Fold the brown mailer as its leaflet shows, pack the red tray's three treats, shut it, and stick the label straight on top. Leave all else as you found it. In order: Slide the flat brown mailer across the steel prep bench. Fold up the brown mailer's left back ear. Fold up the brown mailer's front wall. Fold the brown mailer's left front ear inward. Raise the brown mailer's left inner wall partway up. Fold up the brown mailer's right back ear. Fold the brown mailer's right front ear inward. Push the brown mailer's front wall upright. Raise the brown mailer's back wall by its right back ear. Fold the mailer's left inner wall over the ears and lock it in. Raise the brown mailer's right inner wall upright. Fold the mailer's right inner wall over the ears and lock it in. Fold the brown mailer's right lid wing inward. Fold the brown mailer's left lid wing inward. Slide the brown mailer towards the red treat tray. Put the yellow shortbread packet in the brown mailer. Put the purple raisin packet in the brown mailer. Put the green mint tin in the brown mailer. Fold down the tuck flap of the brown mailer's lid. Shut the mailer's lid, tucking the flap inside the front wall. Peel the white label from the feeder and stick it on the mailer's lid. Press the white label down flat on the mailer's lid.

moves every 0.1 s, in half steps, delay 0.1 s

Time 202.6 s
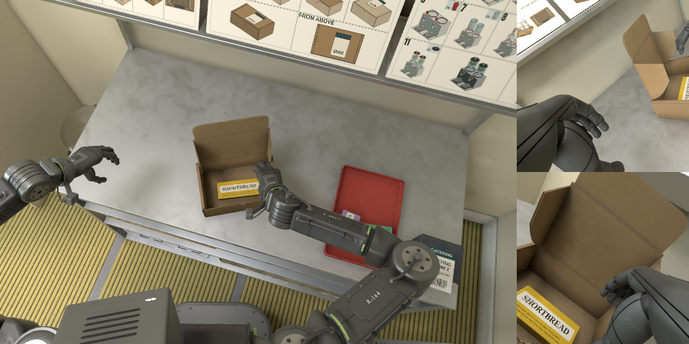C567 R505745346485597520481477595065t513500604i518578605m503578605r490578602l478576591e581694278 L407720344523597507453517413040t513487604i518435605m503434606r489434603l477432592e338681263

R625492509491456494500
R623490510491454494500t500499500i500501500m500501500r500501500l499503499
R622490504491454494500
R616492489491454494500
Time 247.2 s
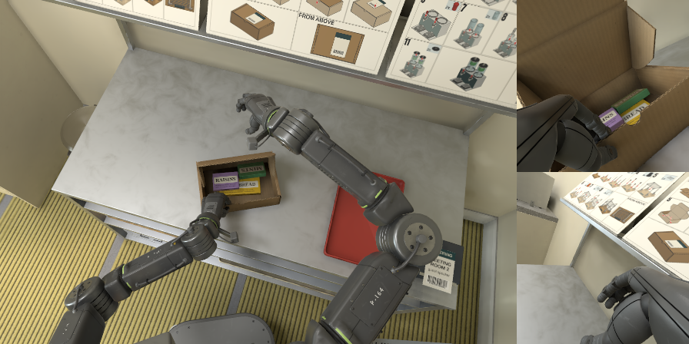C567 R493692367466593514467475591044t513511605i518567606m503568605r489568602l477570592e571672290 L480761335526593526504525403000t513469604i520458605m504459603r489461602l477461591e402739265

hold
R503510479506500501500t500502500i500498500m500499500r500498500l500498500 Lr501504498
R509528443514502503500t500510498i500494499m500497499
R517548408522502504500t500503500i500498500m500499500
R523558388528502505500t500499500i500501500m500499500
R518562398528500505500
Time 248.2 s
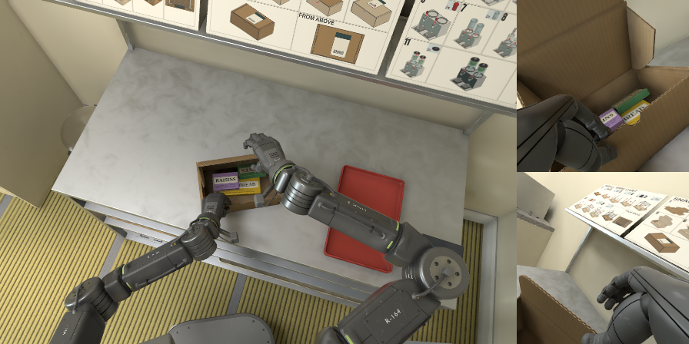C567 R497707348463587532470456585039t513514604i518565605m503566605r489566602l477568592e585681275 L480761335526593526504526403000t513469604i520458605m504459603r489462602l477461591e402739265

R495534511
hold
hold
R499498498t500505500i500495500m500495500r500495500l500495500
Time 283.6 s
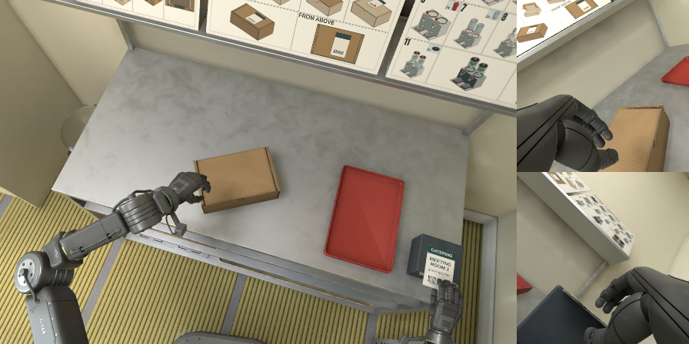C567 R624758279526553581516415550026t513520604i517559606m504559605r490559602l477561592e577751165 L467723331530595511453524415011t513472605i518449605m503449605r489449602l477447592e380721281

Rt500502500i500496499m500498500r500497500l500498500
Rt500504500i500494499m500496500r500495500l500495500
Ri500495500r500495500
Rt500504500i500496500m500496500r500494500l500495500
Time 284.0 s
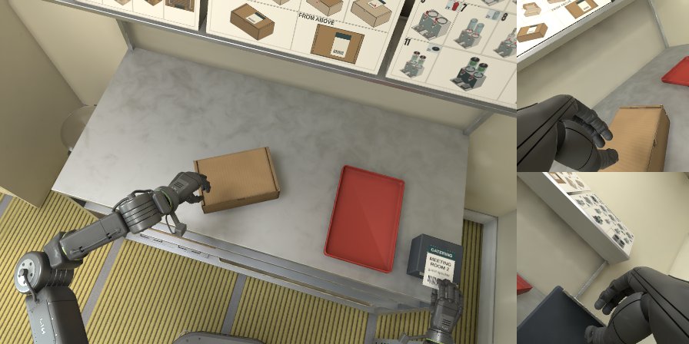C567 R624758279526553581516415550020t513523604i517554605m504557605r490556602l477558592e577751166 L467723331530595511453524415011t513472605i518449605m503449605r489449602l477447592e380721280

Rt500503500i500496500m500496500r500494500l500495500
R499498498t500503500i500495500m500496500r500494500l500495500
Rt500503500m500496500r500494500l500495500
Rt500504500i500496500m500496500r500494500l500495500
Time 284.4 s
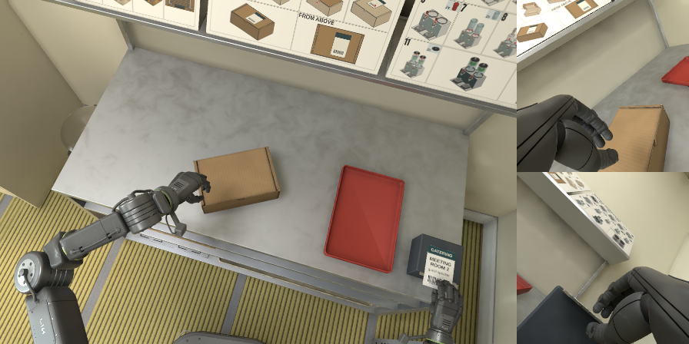C567 R624758279526553581516415550012t513526604i517549605m504552605r490548603l477552592e577751166 L467723331530595511453524415011t513472605i518449605m503449605r489449602l477447592e380721280

Rt500504500i500495500m500496500r500495500l500495500
Rt500504500i500495500m500496500l500494500
Rt499504500i500500499m500496500r500499499
Rt499504500i500501499m500496500
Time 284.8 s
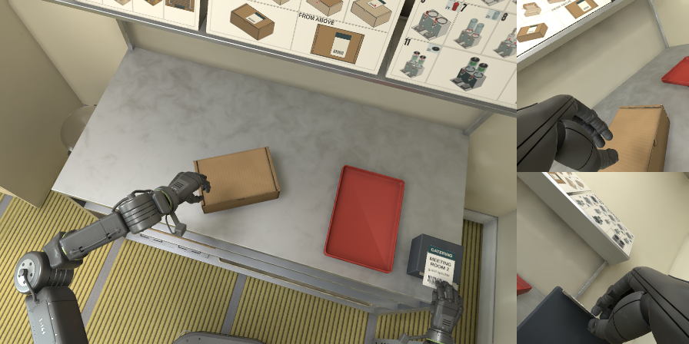C567 R624758279526553581516415550004t513530604i518546606m504547605r489544603l477545592e577751166 L467723331530595511453524415011t513472605i518449605m503449605r489449602l477447592e380721280

Rt500505500m500495500
Rt500504498i500497499m500499499l500498500
Rt501509497i500495499m500498498
Ri500495499r500499500
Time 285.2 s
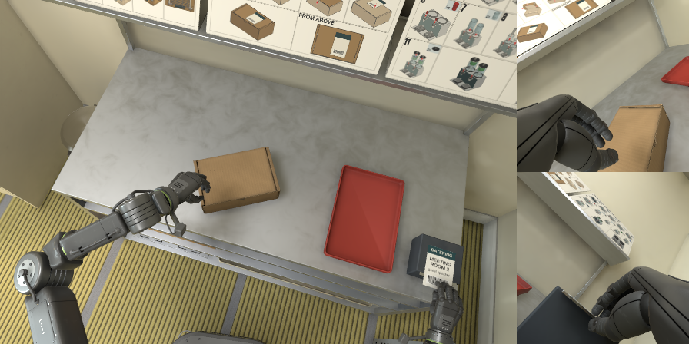C567 R624758279526553581516415550002t513531605i518546605m504546606r490544602l477543592e577751166 L467723331530595511453524415011t513472605i518449605m503449605r489449602l477447592e380721280

Rt501508497i500495499
Rt501509497i499494498m500497499r500498499
Rt501510497m500496499
Rt501510496i499493497m500496498
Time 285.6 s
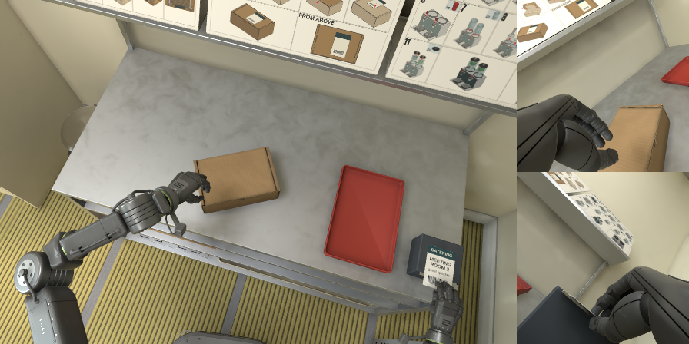C567 R624758279526553581516415550000t513533604i517545605m504546605r489544602l477542592e577751166 L467723331530595511453524415011t513472605i518449605m503449605r489449602l477447592e380721280

R500500500500500500500t501511496
Rt501512495i500492497r501498499
Rm500496498
R499496498
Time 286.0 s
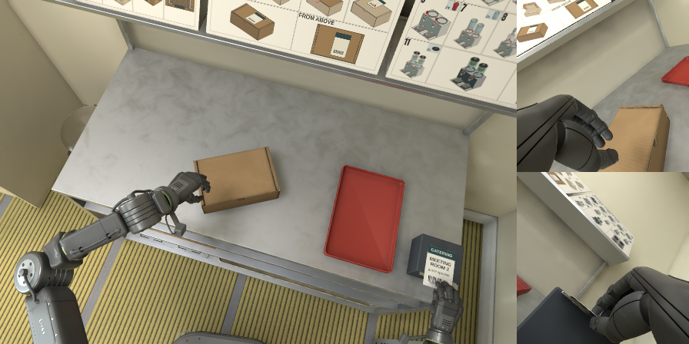C567 R624758279526552581516415550000t513534604i518545605m504546605r490544602l477542592e577751166 L467723331530595511453524415011t513472605i518449605m503449605r489449602l477447592e380721280

R497486495
R496476491
R495466486
R493454478
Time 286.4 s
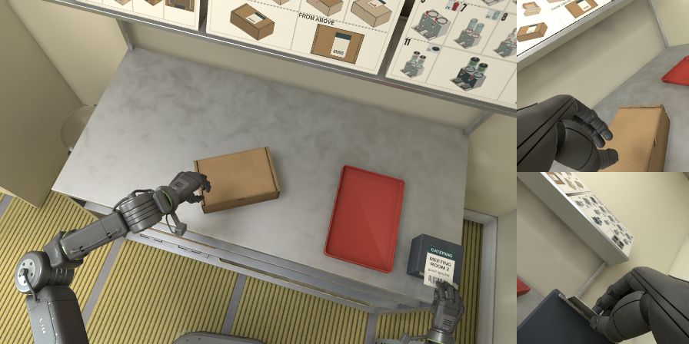C567 R624756279526553581516415550000t513535603i518544605m503545604r490543601l477542592e577750165 L467724331530595511453524415011t513472605i518449605m503449605r489449602l477447592e380721280

R491444472t501509496i499491496r499500500
R489436473
R489430473
R490416478
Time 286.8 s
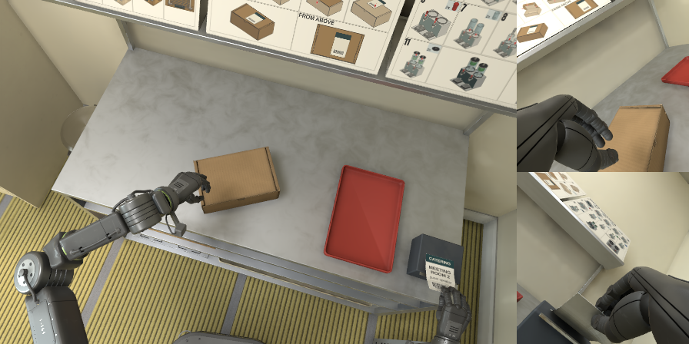C567 R622747275526553581516415550000t513535603i518544605m503545604r489543601l477542592e578745161 L467723331530595511453524415011t513472605i518449605m503449605r489449602l477447592e380721280

R492398481
R493404490
R495436496
R497468499
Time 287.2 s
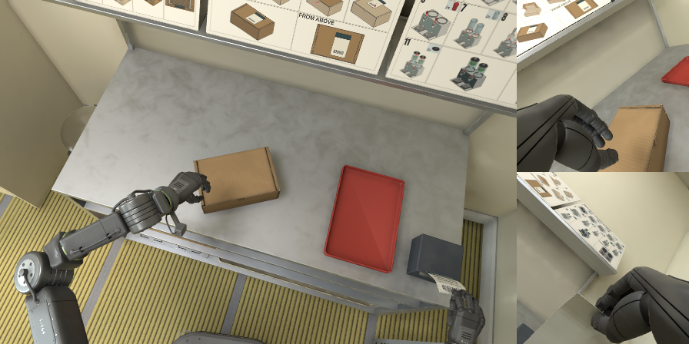C567 R621732272526553581516415550000t513535603i518543605m503545604r489543601l477542592e580735156 L467723331530595511453524415011t513472605i518449605m503449605r489449602l477447592e380721280

hold
Rt501508497r501500500
hold
hold
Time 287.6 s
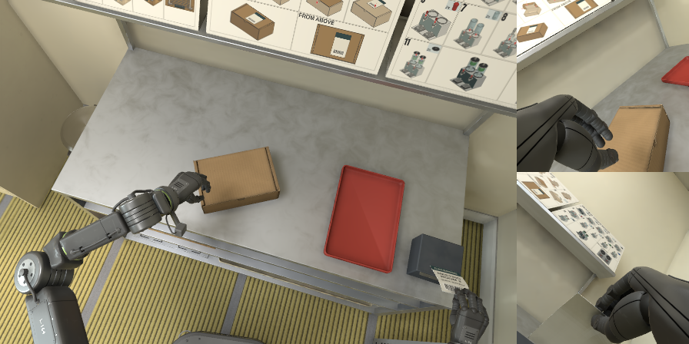C567 R621730272526553581516415550000t513535603i518543605m503545604r490543601l477542592e581732156 L467723331530595511453524415011t513472605i518449605m503449605r489449602l477447592e380721280

hold
R498498497
hold
R499498496
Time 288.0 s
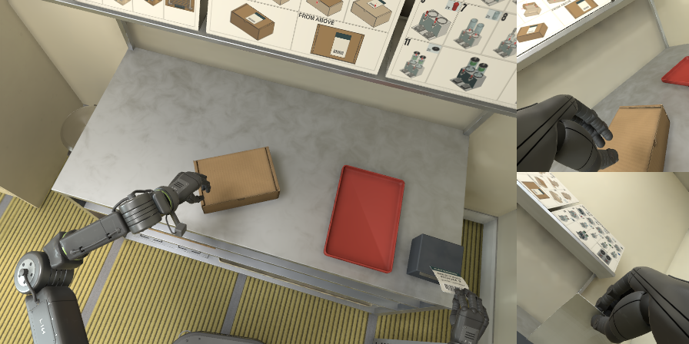C567 R621730272526553581516415550000t513535603i518543605m503545604r490543601l477542592e580733156 L467723331530595511453524415011t513472605i518449605m503449605r489449602l477447592e380721280

hold
Rt501508498i499491496m500498500
hold
hold
R464496532t501509497i500490496m500497499
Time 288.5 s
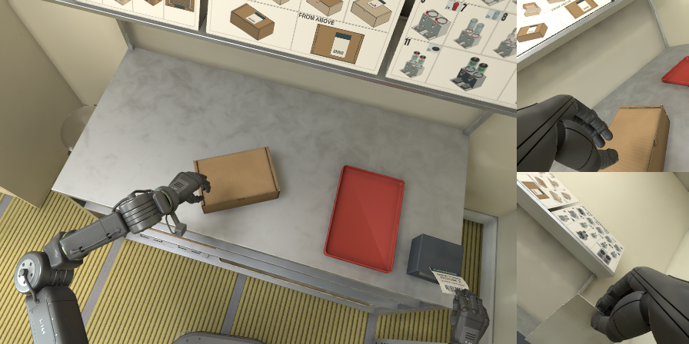C567 R621730272526553581516415550000t512535603i517543605m503545605r490543601l477542592e580732156 L467723331530595511453524415011t513472605i518449605m503449605r489449602l477447592e380721280

R431494566502498499500
R405490594
R394488604m501496498l500499500
R391486603502498499500
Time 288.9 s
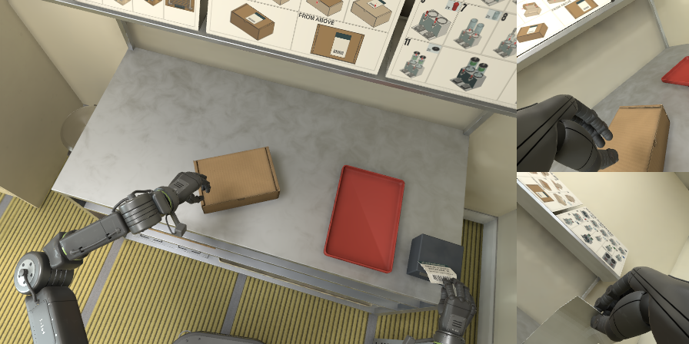C567 R614730280526552581516415550000t512535604i519542605m503545606r490543601l477542592e582739162 L467723331530595511453524415011t513472605i518449605m503449605r489449602l477447592e380721280

R393484599503496498500
R411486585502498499500e535504587
R428488568e567414559
R441490555502498499500e577362549
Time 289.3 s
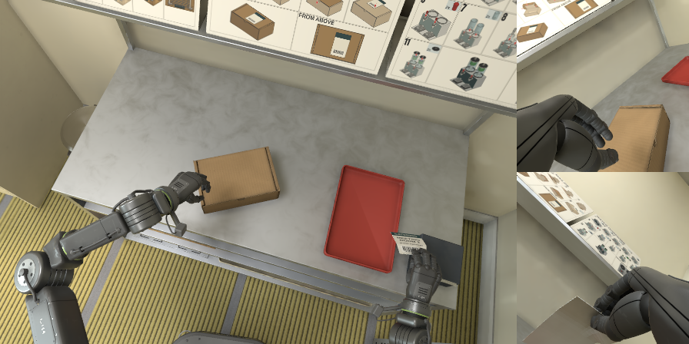C567 R597728297525551582515414549000t513535604i519542605m504545605r490543601l477541592e585748178 L467723331530595511453524415011t513472605i518449605m503449605r489449602l477447592e380721280

R440492551e571344558
R425492561504496499500
R405492574504496499500
R388494581504492499500e523346658
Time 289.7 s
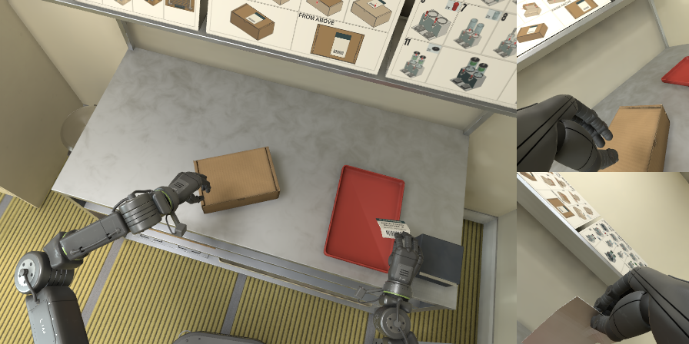C567 R588727306525551582514414549000t513535604i519542605m504545605r490543601l477541592e597726187 L467723331530595511453524415011t513472605i518449605m503449605r489449602l477447592e380721280

R373496580503486501500e500386660 L497500499
R364500574503480501500e483434649 L485508513494490499500e491492497
R360504564503478501500e476470635 L468520534486478497500e485474496
R360506557503478501500e469496625 L453528552481466496500e485472496
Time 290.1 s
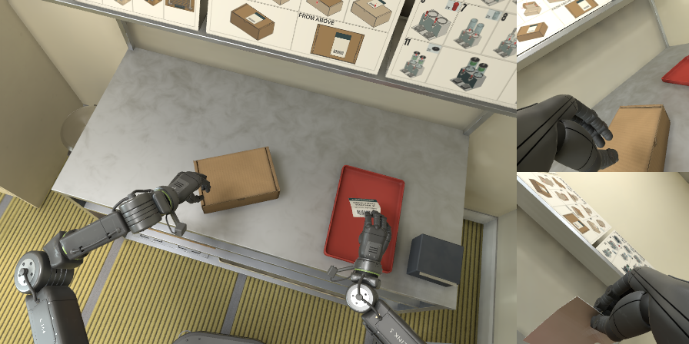C567 R569727320521549585511413548000t513535604i519542605m504545605r490543601l477541592e599704212 L467724331530595511454524414011t513472605i518449605m503449605r489449602l477447592e380721280

R360506554503478501500e464510617 L444532560478462496500e491478497
R360508554501478502500 L442534561478460496500e497488499
R361508551501478502500 L442536561477460499500e497484499
R361506551503478501500t502510496i498490495 L442536561477460499500e502480503
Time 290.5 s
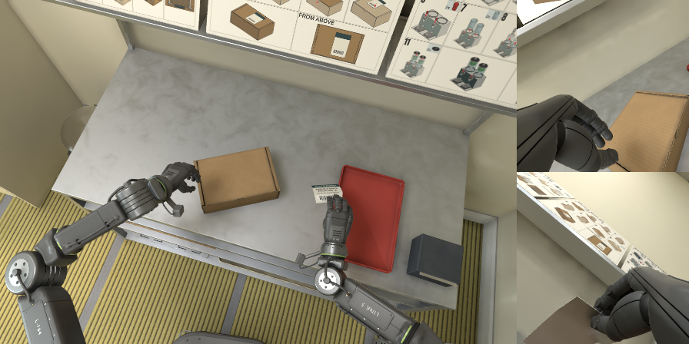C567 R546728330510548587505412548000t513535604i519542605m504545605r490543601l477541592e594704232 L459729340530595505472514405011t513472605i518449605m503449605r489449602l477447592e378717280

R361506551503478501500 L442536561479460497500
R362506553503478501500 L457526547483470497500
R364506552502478499500e419506594 L474514525492482498500
R364506552502478499500e413504589
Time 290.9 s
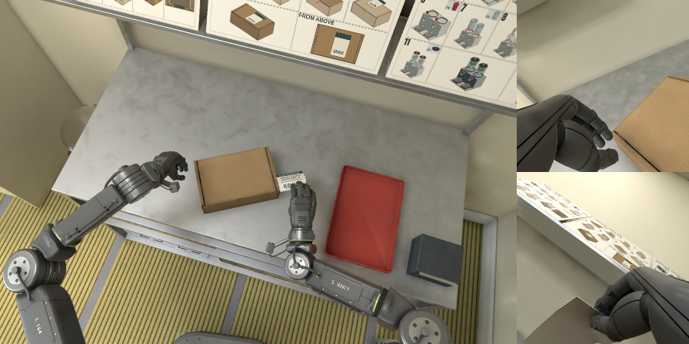C567 R523729339499547588500412547000t513534604i518542604m504545605r490543601l477541592e583704250 L450735350531595499494501400011t513472605i518449605m503449605r489449602l477447592e378715280

R362506550504476499500e407502583 L497500499
R364504552504476499500
R367504550503478501500
R399504537502484499500
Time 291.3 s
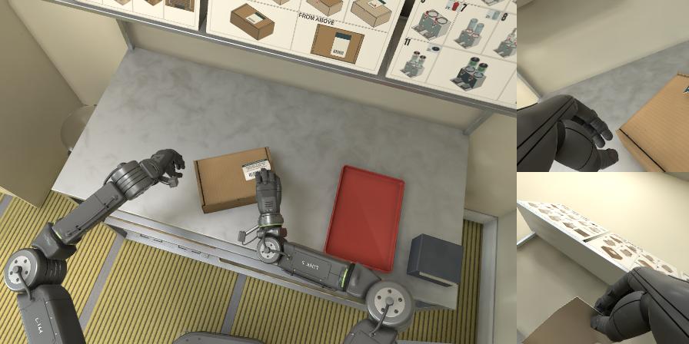C567 R500731348488546588494411545000t513534604i518542604m504545605r490543601l477541592e568705264 L449736352531595499497500400011t513472605i518449605m503449605r489449602l477447592e379715280

R441500521
hold
hold
hold
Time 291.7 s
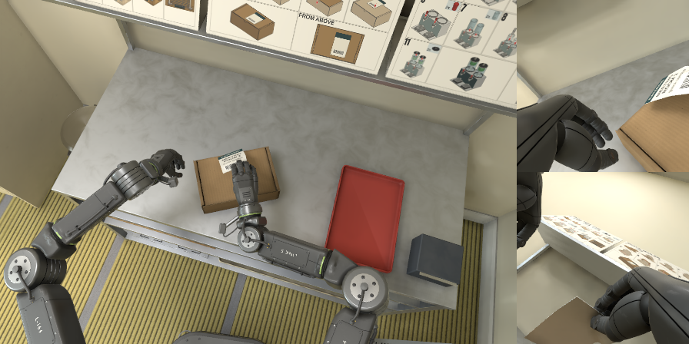C567 R487731353482545587490411544000t513534604i518542604m504545605r490543601l477541592e559707269 L449736352531595499497500400011t513472605i518449605m503449605r489449602l477447592e379715280

hold
hold
hold
R504498499 L503496498
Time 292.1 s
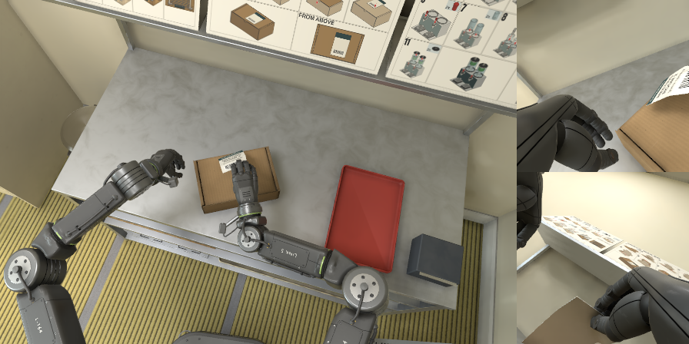C567 R487731353482545587490411544000t513534604i518542604m504545605r490543601l477541592e559707269 L449736352531595499497500400011t513472605i518449605m503449605r489449602l477447592e379715280

hold
R504500499
Re500498500
hold
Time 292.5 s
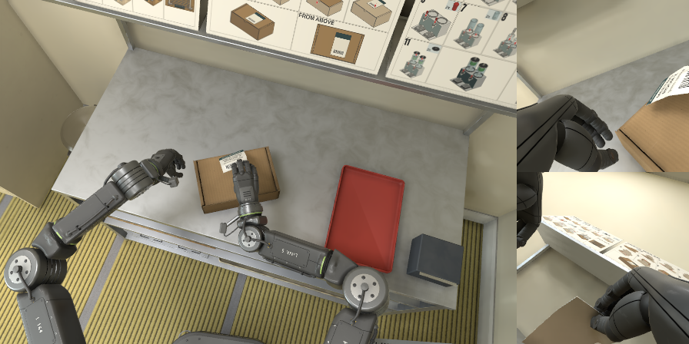C567 R487731353482545587490411544000t513534604i518542604m504545605r490543601l477541592e560707269 L449735352531595499497500400011t513472605i518449605m503449605r489449602l477447592e379715281

hold
hold
R499506498499508506500
R499514498498516511500
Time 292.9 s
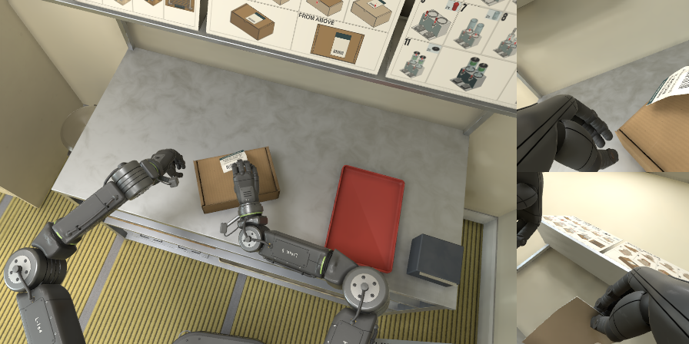C567 R487731353482545587490411544000t513534604i518542604m504545605r490543601l477541592e559707269 L449735352531595499497500400011t513472605i518449605m503449605r489449602l477447592e379715281

R497520499497522514500
R497522499496522515500e468522517
R497514499498516511500
hold
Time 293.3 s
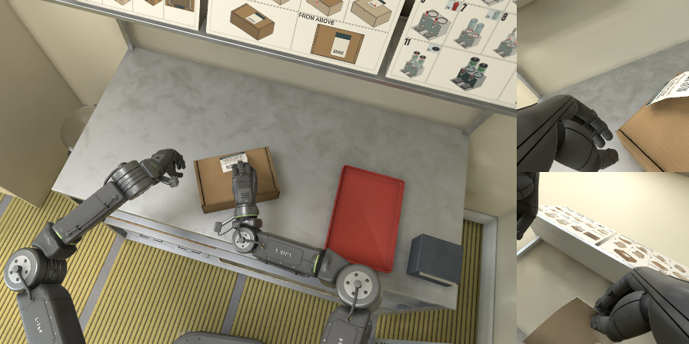C567 R487734354488545588501411546000t513534604i518542604m504545605r490543601l477541592e556710271 L449735352531595499497500400011t513472605i518449605m503449605r489449602l477447592e379715281

hold
hold
hold
R502516499
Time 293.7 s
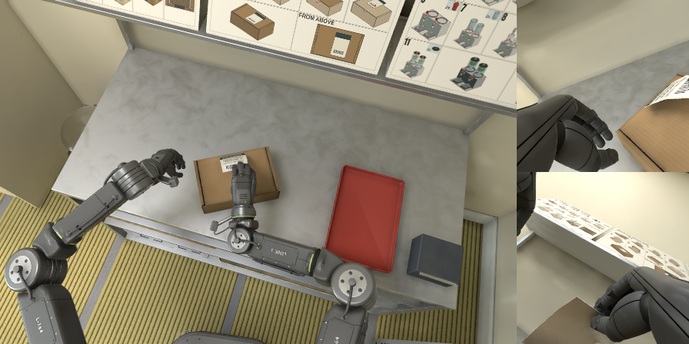C567 R487735354490546588505411546000t513534604i518542604m504545605r490543601l477541592e554711272 L449735352531595499497500400011t513472605i518449605m503449605r489449602l477447592e379715281

R502532499
R502544492
R503544483497500499500t503510497i499491496
R505544475493500500500
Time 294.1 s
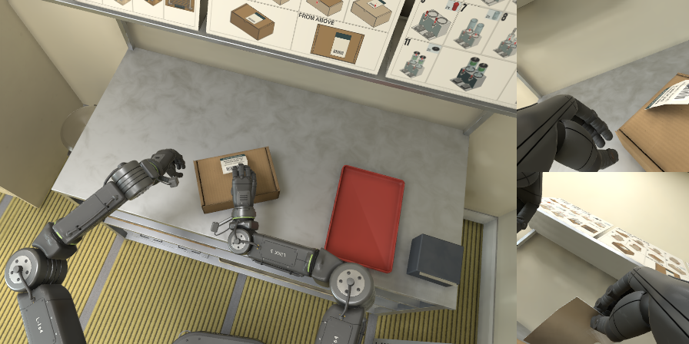C567 R487739354490546588505411546000t513534604i518542604m504545605r490543601l477541592e554714272 L449735352531595499497500400011t513472605i518449605m503449605r489449602l477447592e379715281

R508542473489500498500e505510497 L509500499500498500500
R507542476485500496500 L546512510499490506500e540478523
R507542478482500495500 L585526522498482511500e581458544
R506546481481500496500e502502499 L617534534500476517500e619444554
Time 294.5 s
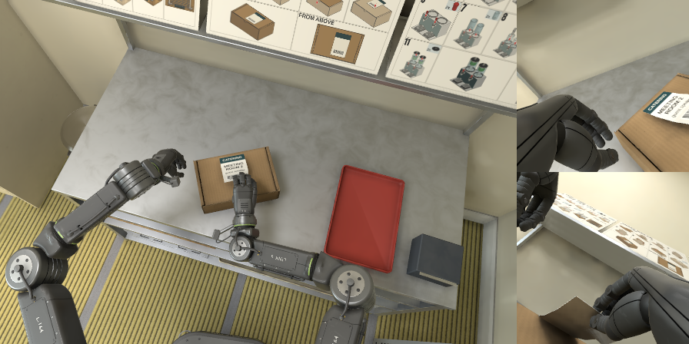C567 R488747350491550586504414551000t513535604i519542605m504545605r490543601l477541592e555716271 L451736352531595499498500400011t513472605i518449605m503449605r489449602l477447592e380714282

R508544483481500496500e503506498 L631536536499474520500e647442552
R505532487486500497500 L634536537499472520500e667450543
R502516492492500498500 L630540535501472519500e680458530
L604552528503476515500
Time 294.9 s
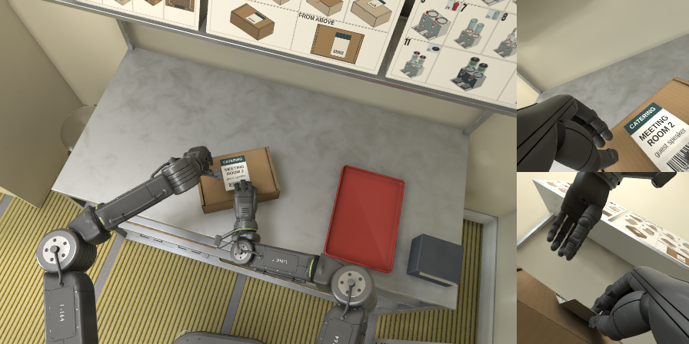C567 R489754347492559580502419559000t514534604i519542605m504545605r490544602l477541592e556717271 L470743358521598500512498401011t513472605i518449605m503449605r489449602l477447592e401706290

L574566520502484511500
L538564510502490506500
Rt502512495m500498499r500497499 L517554503
L504534499503498501500
